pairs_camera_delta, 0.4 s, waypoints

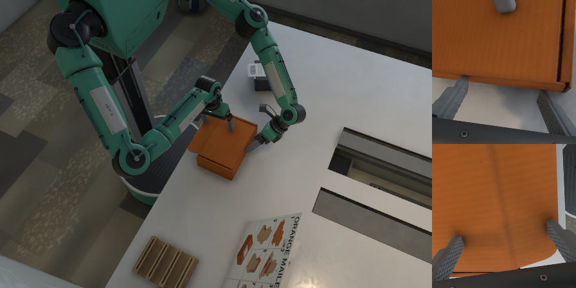R 9 -80 1366, 18 56 81, -87 -30 40, 110. L 148 -3 1354, -61 49 62, 42 -46 78, 90. Base. Camera 1218, -3 -51 -86

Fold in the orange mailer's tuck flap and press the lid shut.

R: position x=+16 y=+8 z=+0 rotation rx=-5.2 ry=+8.6 rz=-4.9 grip=+1 | L: position x=-1 y=-1 z=+1 rotation rx=+0.1 ry=-0.2 rz=+0.0 | base forward=+0 left=+0 turn_left=+0.0
